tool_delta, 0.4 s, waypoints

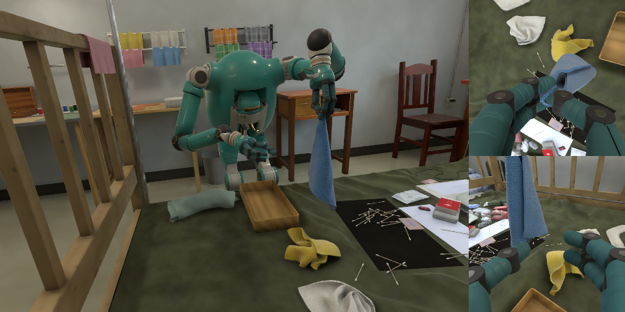R 100 307 899, 68 21 -70, -71 -1 -70, 36, tips 0 -27 145, 12 26 146, -12 26 146. L 263 158 805, -2 92 -38, -33 35 87, 0, tips 0 3 144, 12 1 146, -12 -1 146. Base. Camera 597, -2 32 95, 100 6 0

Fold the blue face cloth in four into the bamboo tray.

R500500500500500500501t500500500i500500500m500501500 L502503498486509496501t500473482i500522486m500522486
